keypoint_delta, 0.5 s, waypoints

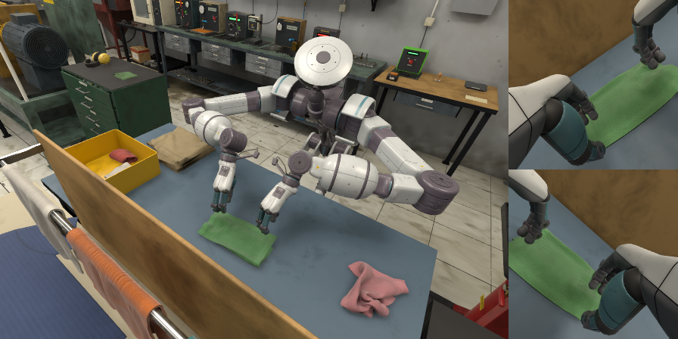R -75 750 745, -2 100 -7, -33 -8 -94, 42, tips 21 27 153, 30 89 155, 6 89 155. L 93 755 659, -4 100 -6, 60 7 80, 42, tips 21 -27 153, 30 -89 155, 6 -89 155. Base. Camera 825, 3 61 79, 100 -5 0

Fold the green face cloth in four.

R499538497497500494500500503t501502500i500498500m500498500 L497535494496499495502499502t500498500i500500500m500501500 B500500500
